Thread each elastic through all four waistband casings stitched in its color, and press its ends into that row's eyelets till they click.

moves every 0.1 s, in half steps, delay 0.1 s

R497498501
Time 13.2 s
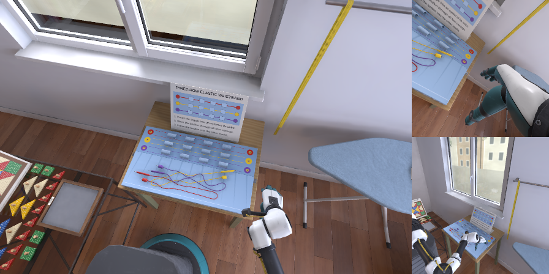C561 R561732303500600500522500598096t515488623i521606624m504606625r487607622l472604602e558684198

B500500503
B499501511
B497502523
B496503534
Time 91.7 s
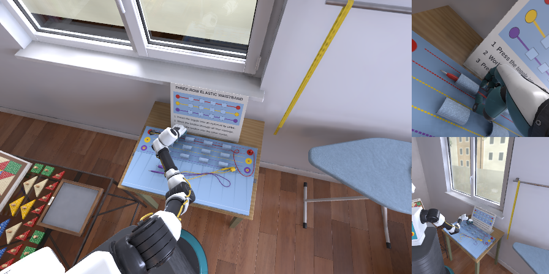C561 R460780408505600499523500597009t517530607i518564607m506543574r490540566l478539560e475724307

hold
hold
R501474498
R497456498
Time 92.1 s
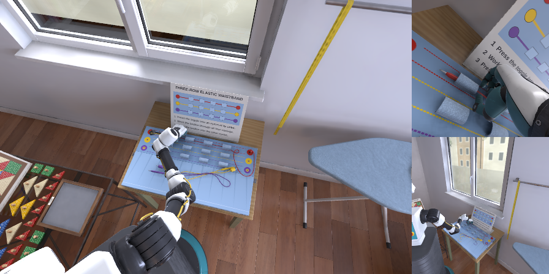C561 R460778408505600499523500597008t517531606i518564608m506543574r490540566l478539560e476724307

R466460503501500503500
R433476508501500505500
R415492511500500507500
R420506511501500505500
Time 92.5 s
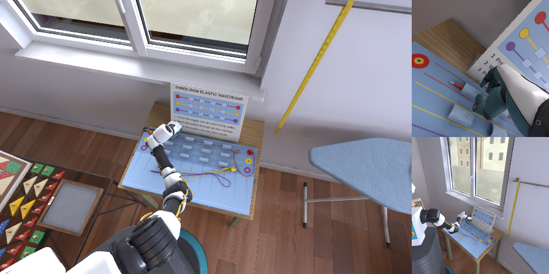C561 R449773410502600499523500597008t517531606i518564608m506543574r490540566l478539560e468723309

R452522507
R487534499t500505500i500495500
R502530497
R502518497
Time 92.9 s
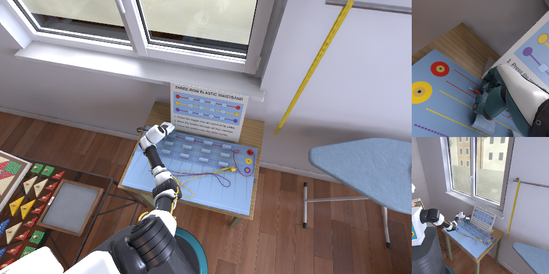C561 R443779411501600500523500597005t517533606i518562608m506543574r490540566l478539560e461722310

Ri500495500
R499496497i501495500
R499496497t500501500i501495500
R496500500t500499499i500499499
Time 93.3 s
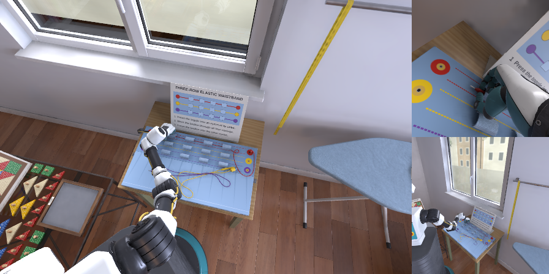C561 R443781411501600500523500597000t517535607i519557608m506543574r490540566l478539560e461722310

R473498507t501502498i500498498m500500498r500500498l501500498
R445498512499498502500t501505497i500497498m500500497r500500497
R422496511500488504500m500500497l501501497
R413496503502478508500t501506498i501495498m500500497r500500497
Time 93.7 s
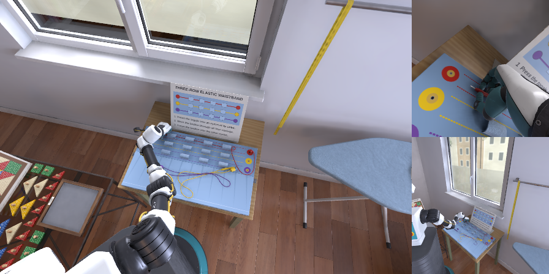C561 R432781414499600500519501598000t518536605i519556607m506543571r490540563l479539557e452719313

R423496493502472508500m500500497r500500497l501500497
R439496486502470508500m500500497r500500497l500500498
R453496482502472508500m500500497r500500497l500500498
R463496483500476507500t500504498
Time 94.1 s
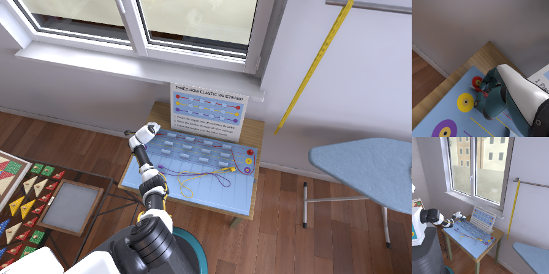C561 R418781412493600500498500600000t518536606i519556607m506544568r491540560l479540555e449719312

R478494490500486504500t500501499i500498499m500500501r500500501l501500500
Rt500499500i500501500l500500501
R503492499499500506500t500497500i500503500
R508490498499500513500t500495500i499505500l500500501
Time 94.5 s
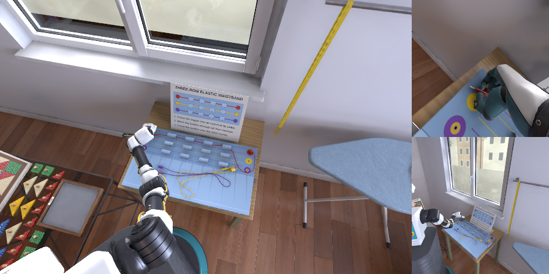C561 R415781410491600499492500600000t518535606i519557608m506543568r491540561l479540555e449719312

R516492500499500522500t500493502i499508500m500500502r500500502l500500502
R522496499497500529500t500496501i499506500m500499503r500501503l500499502
R527494502497500533500t500499500m500500505r499501503l500499503
R528496500496500535500r499500502l500500502
